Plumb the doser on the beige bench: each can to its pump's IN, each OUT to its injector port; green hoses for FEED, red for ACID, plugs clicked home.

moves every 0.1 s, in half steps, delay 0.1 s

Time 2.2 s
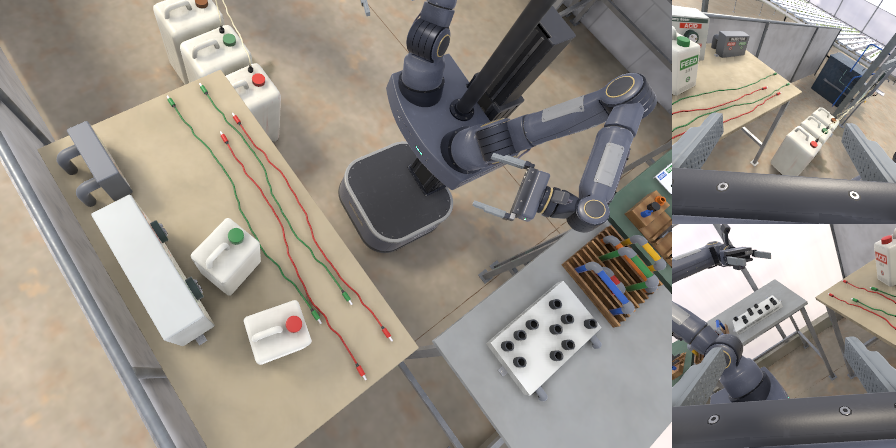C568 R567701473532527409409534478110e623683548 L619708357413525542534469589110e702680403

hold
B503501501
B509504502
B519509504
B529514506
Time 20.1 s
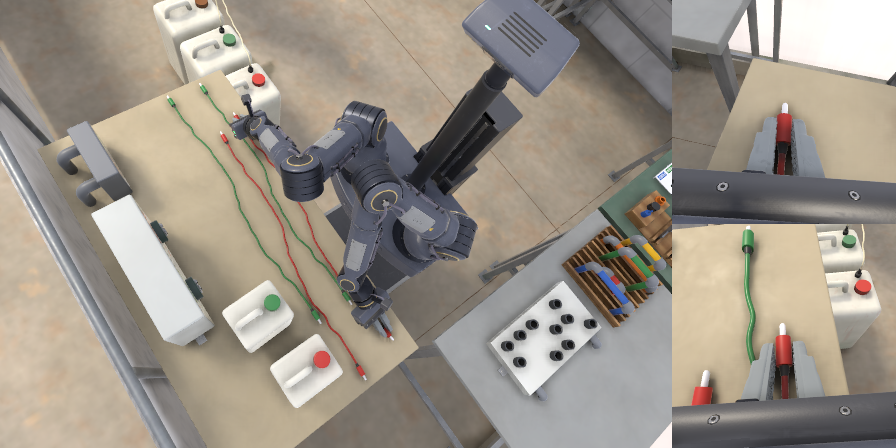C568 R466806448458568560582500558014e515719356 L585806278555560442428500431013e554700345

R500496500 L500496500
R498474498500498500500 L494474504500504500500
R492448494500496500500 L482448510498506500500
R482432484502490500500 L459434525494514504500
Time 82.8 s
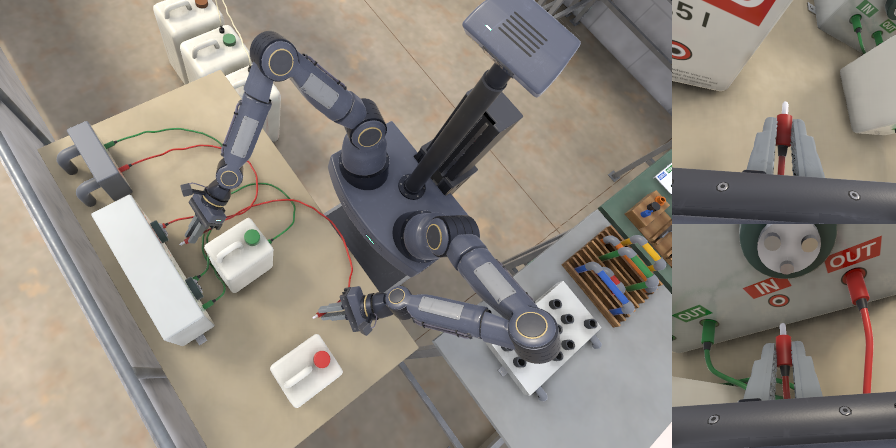C568 R440793337453564439446534577014e494701423 L533793289419559496460450577013e635708268

R492504492 L494504498
R500498500500500500500
hold
hold
R492498494
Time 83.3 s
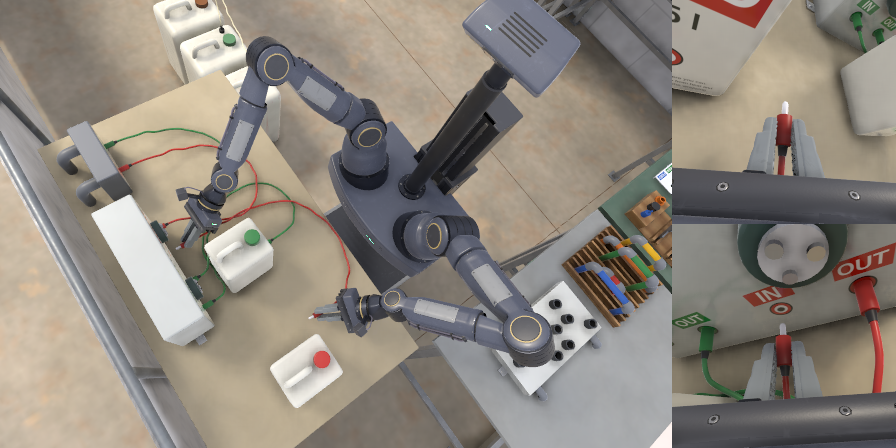C568 R439794336454564439446534577014e493702422 L532794289419559496460450577013e634708267

R486498488
R486498486
R488498490
R488498494498500502500
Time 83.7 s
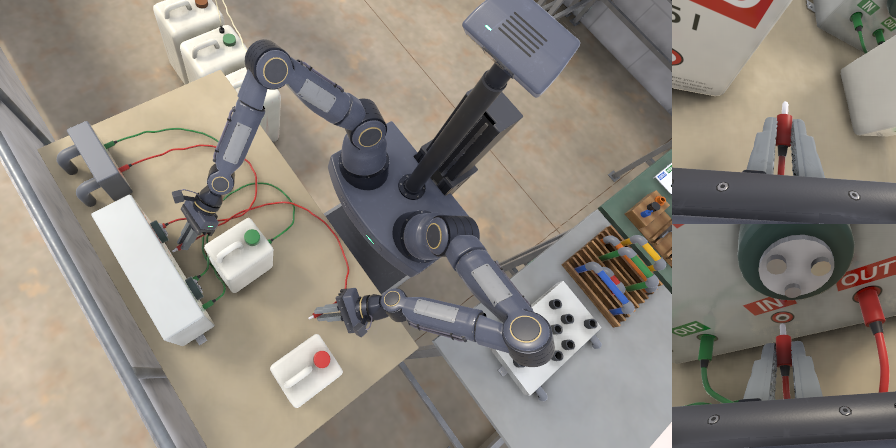C568 R436794333454564439446534577014e492703419 L532794289419559496460450577013e634708267

R488498492
R488498492
R486494490
R484494488498502504500
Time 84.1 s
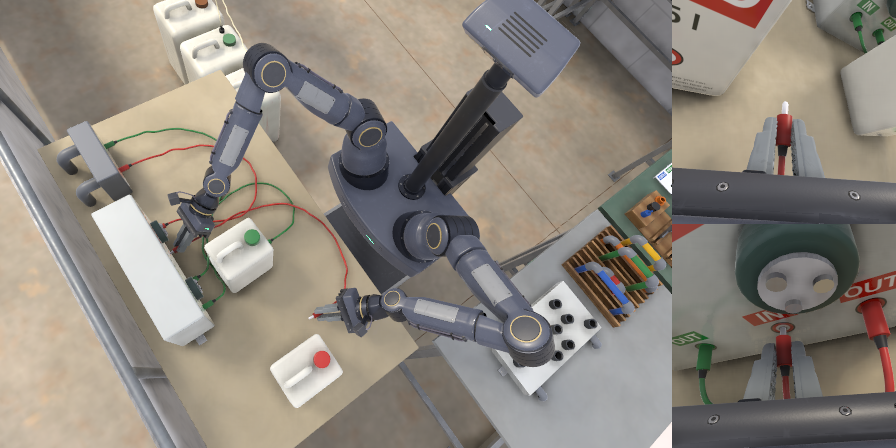C568 R434794332454564438445534576014e491704418 L532794289419559496460450577013e634708267

R480494486
R478494487
R474492485496502506500
R472492483
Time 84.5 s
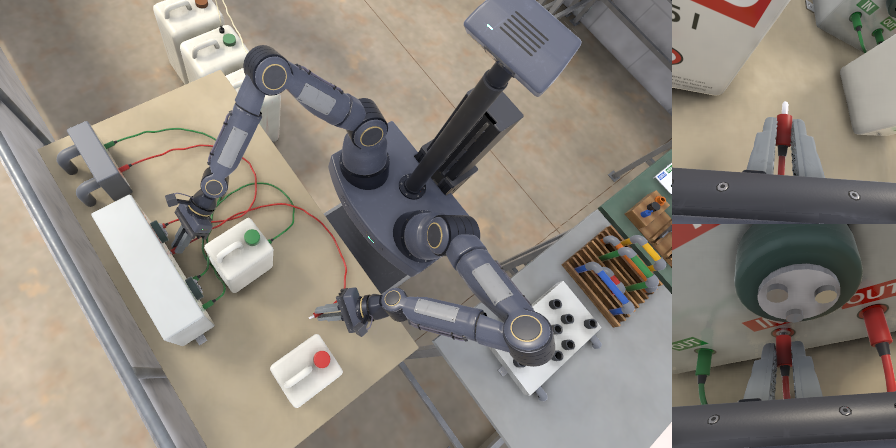C568 R433794331454565439446534577014e491704416 L533794289419559496460450577013e634708267

R470492481
R470492481
R476492485
R482492490496502506500
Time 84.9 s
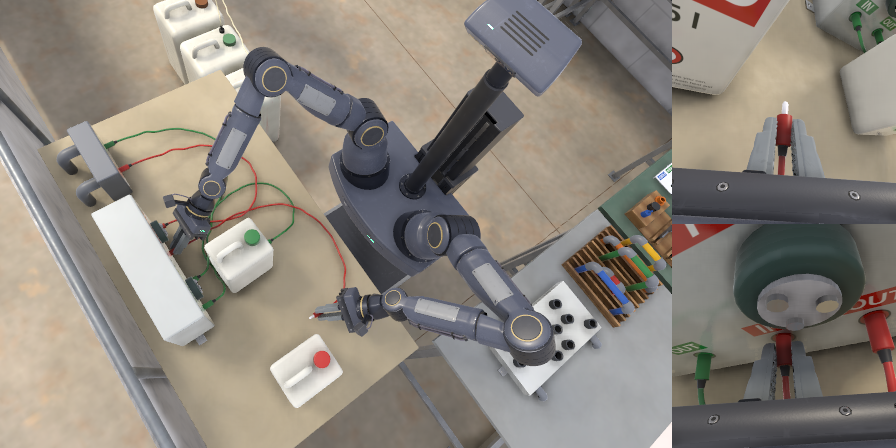C568 R432794331454564439446534577014e491705415 L533794289419559496460450577013e634708267

R490494496498502504500
R498496500498502502500
R502496502498500502500
R504496502
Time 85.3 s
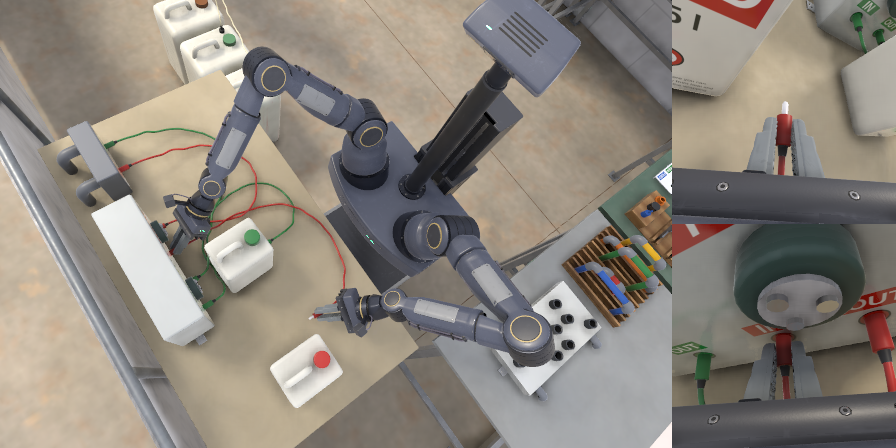C568 R432794331454564439446534577014e491704416 L532794288419559496460450577013e634708267

L502498502
R504496502500500500500
hold
hold
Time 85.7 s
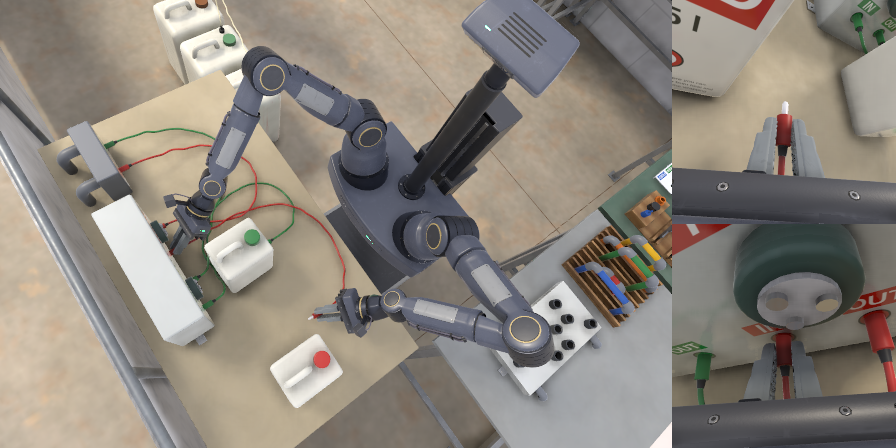C568 R432794331454564439445534576014e491704417 L532794288419559496460450577013e634708267

R504496504500500500527
hold
R504496504
hold
hold
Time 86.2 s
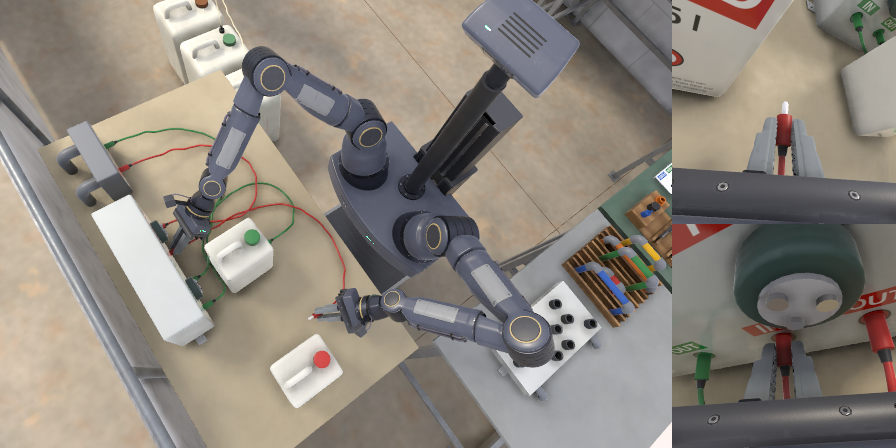C568 R432794331454564439445534577023e491704417 L532794289419559496460450577013e634708267

hold
R502496504
R512480514
R525458527
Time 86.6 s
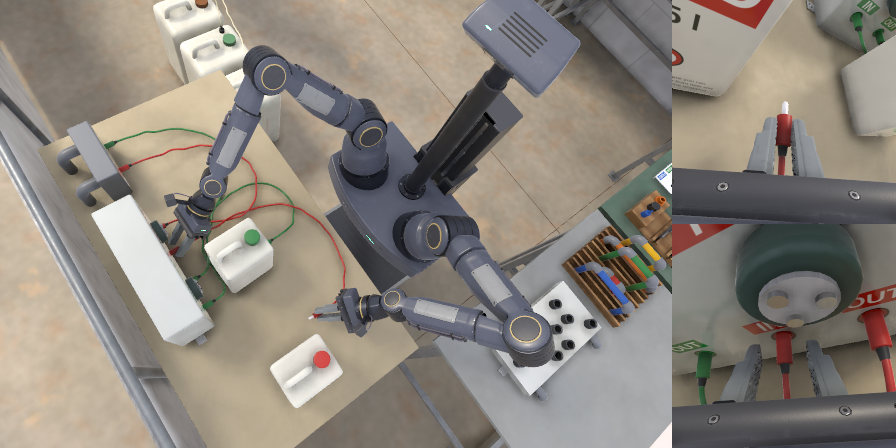C568 R433793331454564439445534577041e492703418 L532794289419559496460450577013e634708267

R543442545502502502500
R559438557504502504500
R574442562506504506500
R580448564508504506500
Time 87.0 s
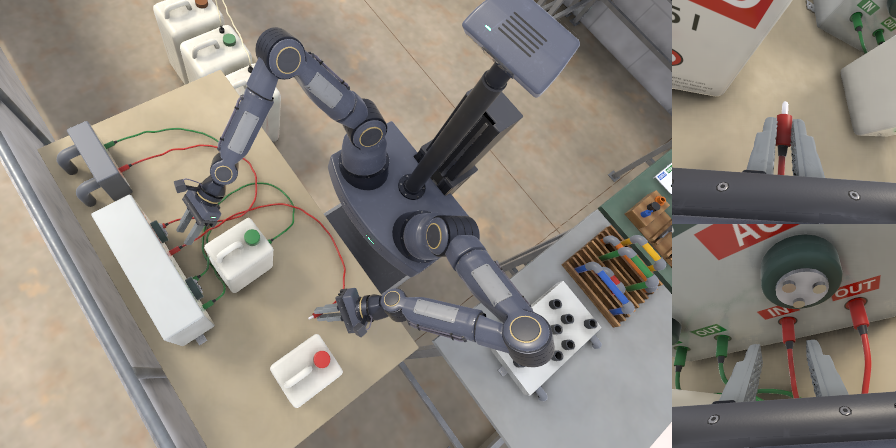C568 R443782341452564440446532578041e505689425 L532794289419559496460450577013e634708267

R583454560508504506500
R585458556506502506500
R589462552506502506500
R591464548506502506500
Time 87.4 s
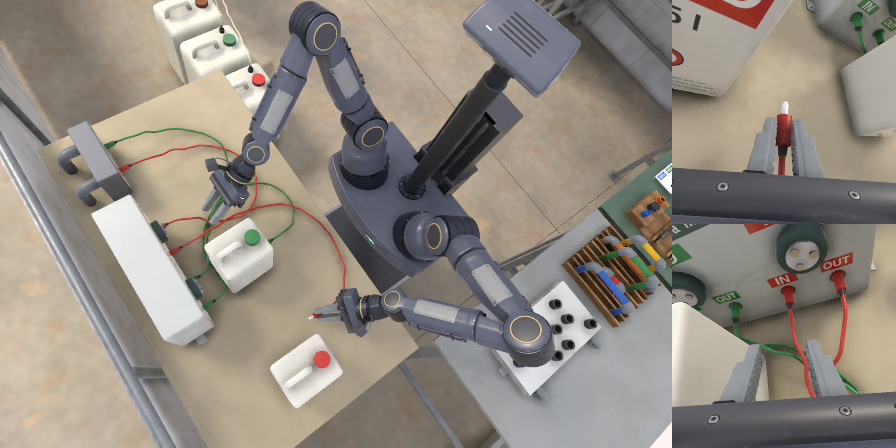C568 R460772352448565445446525581041e524678432 L532794288419559496460450577013e634708267

R583468532504502506500
R573472522504502504500
R564474510504500504500
R564474502504500504500
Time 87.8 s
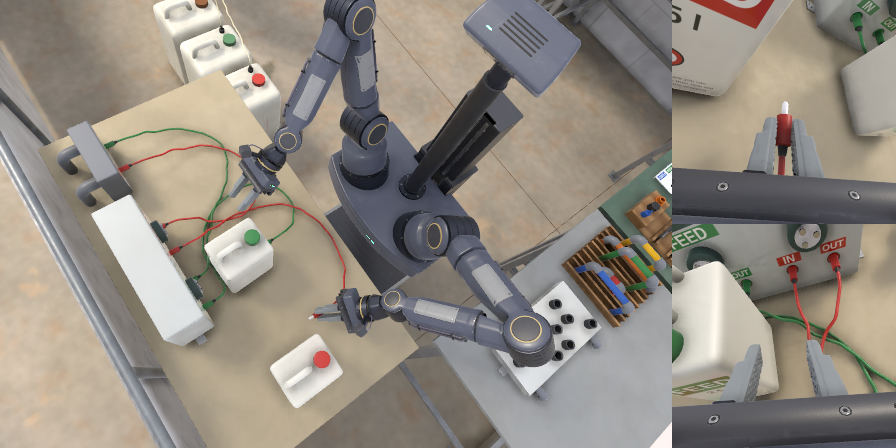C568 R477766358444565448447521582041e539674439 L532794288419559496460450577013e634708267

R566474492504500506500
R568472480
R571468460504498504500
R575464442504498506500
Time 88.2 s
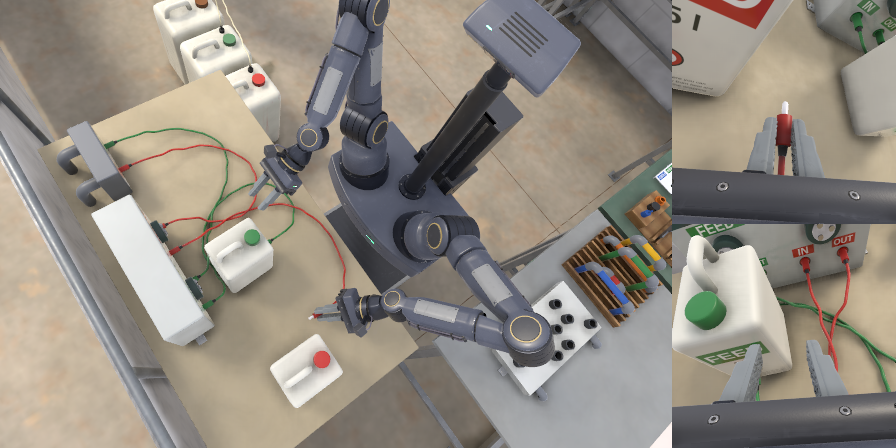C568 R490760355442564449446517582041e544674443 L532794288419559496460450577013e634708267

R568464428504498504500
R562464416504500504500
R556466411504498504500e478490421
R550468407504498502500
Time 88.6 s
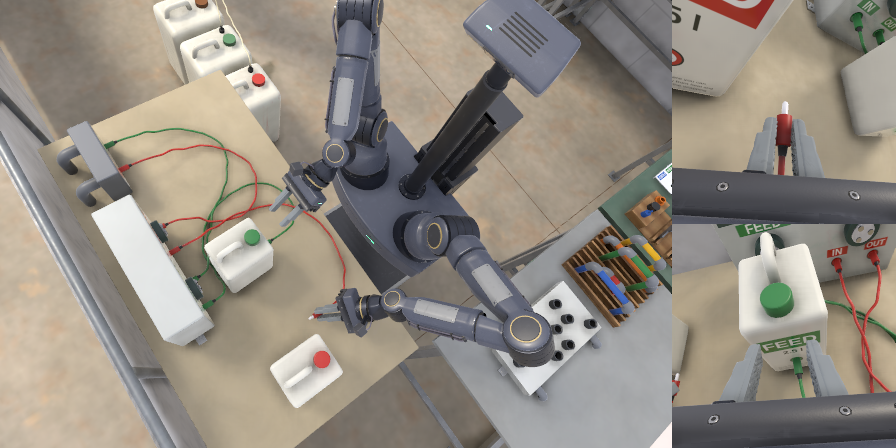C568 R504753339440564451445512583041e538672431 L532794288419559496460450577013e634708267

R546466405504498502500
R542468405
R540470403502498504500
R540472401502498504500
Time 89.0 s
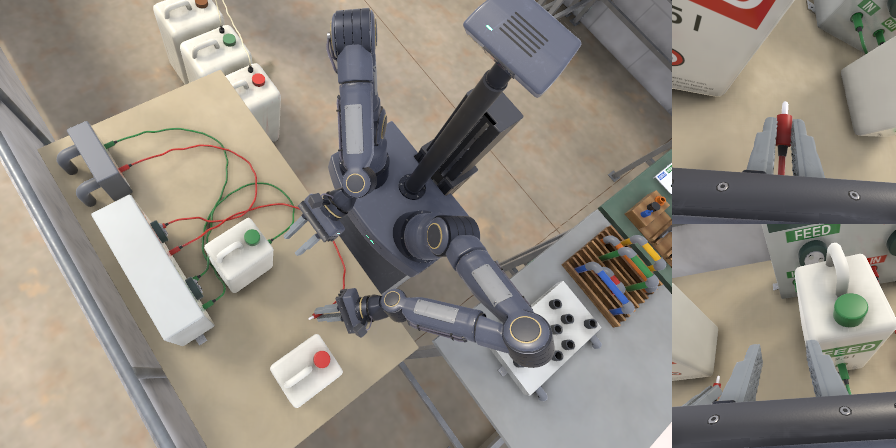C568 R513746319440564452444509582041e536672413 L532794288419559496460450577013e634708267

R538474399502498504500
R536474399502498502500
R532474397502498502500
R530476397502500502500
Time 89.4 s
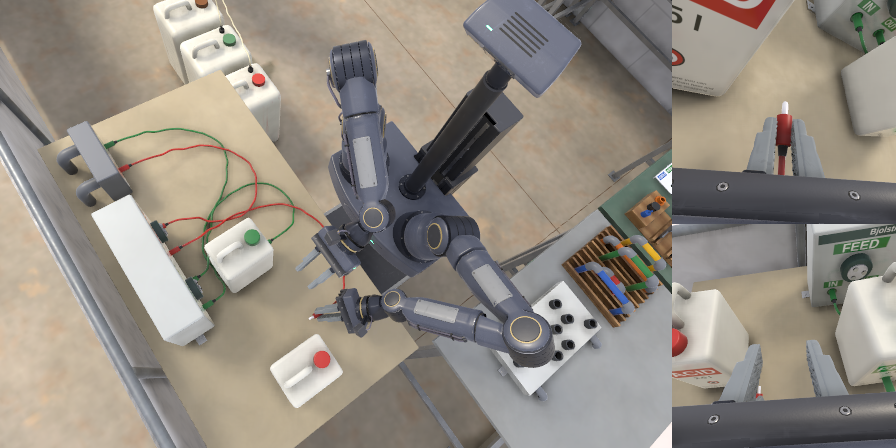C568 R520741297439565454443505582041e537676393 L532794288419559496460450577013e634708267

R527480395502500504500
R526484397502498504500
R524486397502498502500
R520492397
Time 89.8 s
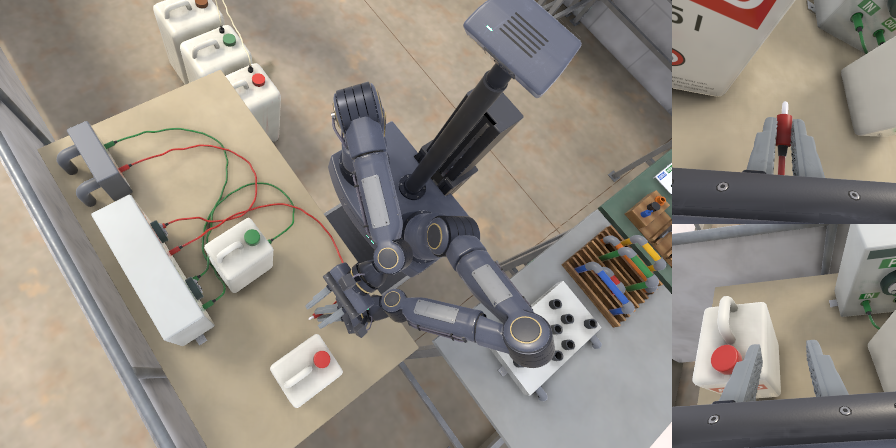C568 R525738275438565455442502582041e542685373 L532794288419559496460450577013e634708267

R512504404500500502500
R504516420
R497522444500498502500
R489522470
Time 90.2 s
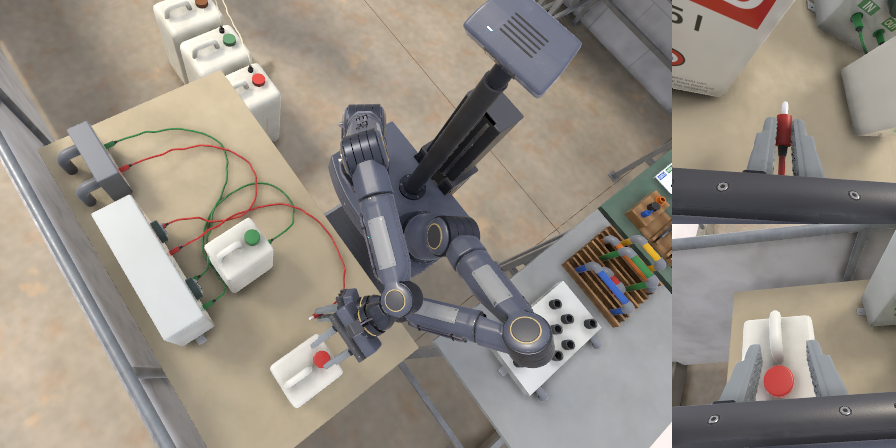C568 R527740256438565456443500582041e547697357 L532794288419559496460450577013e634708267

R492512490
hold
hold
hold
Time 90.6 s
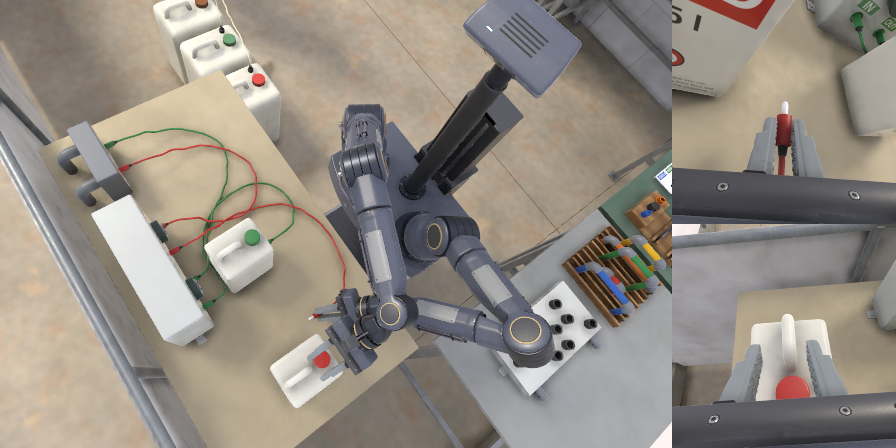C568 R526743253438565456442500581041e546699356 L532794288419559496460450577013e634708267

hold
R498498504
R498496504
hold
hold
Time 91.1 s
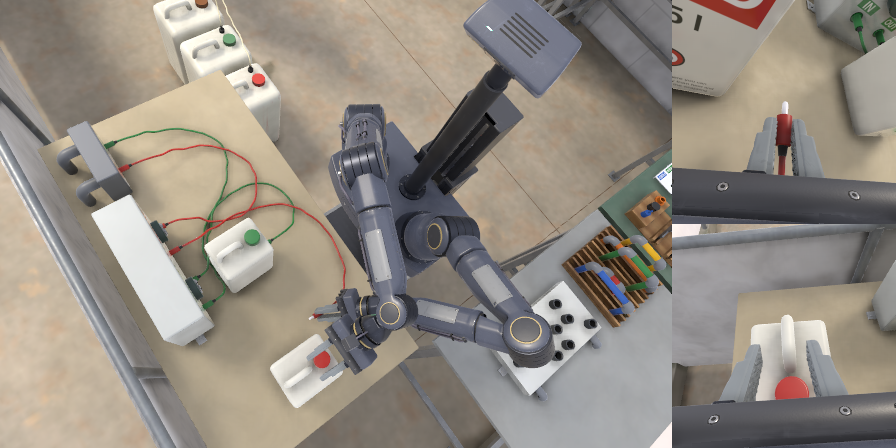C568 R526743253438565456442500581041e546698356 L532794288419559496460450577013e634708267

hold
R492512500500502500500
R482526494
R472538489500502500500
R472538489
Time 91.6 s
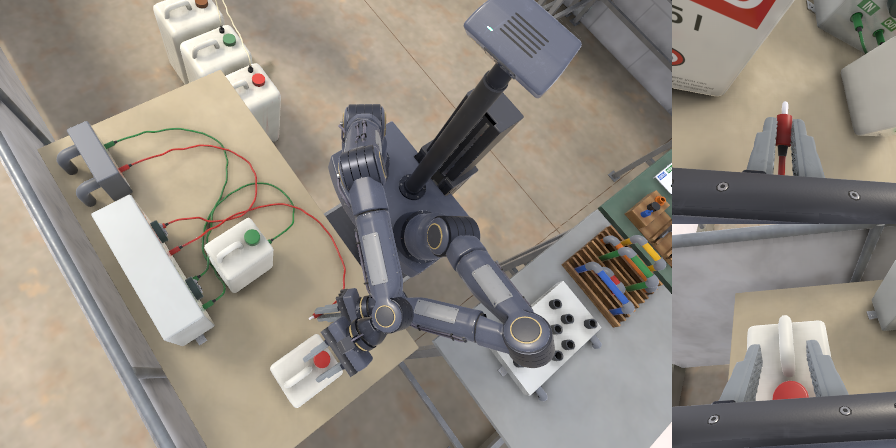C568 R523747251437565456443500582041e545701354 L532794288419559496460450577013e634708267

R476538489500502500500
R480532490
R484528490
R486524492
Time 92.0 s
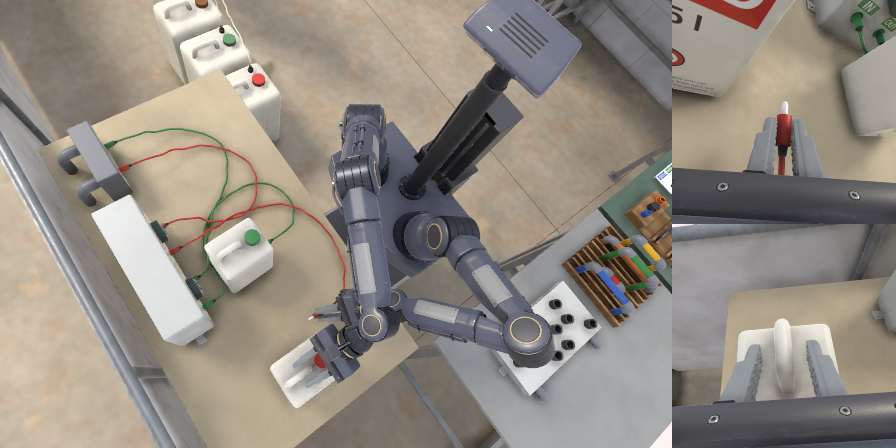C568 R518755249437565457444500583041e543706351 L532794288419559496460450577013e634708267

R492514496
hold
hold
hold
R500498504498500500460
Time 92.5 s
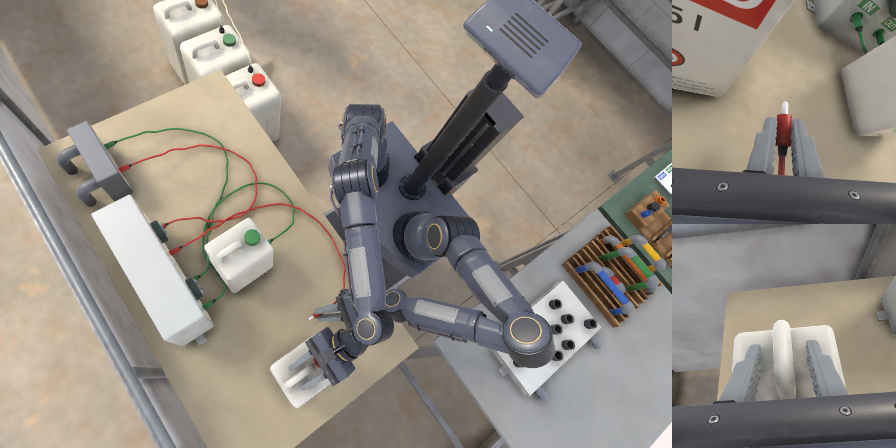C568 R517757248437565457443500582041e543707350 L532794288419559496460450577013e634708267

hold
hold
hold
hold
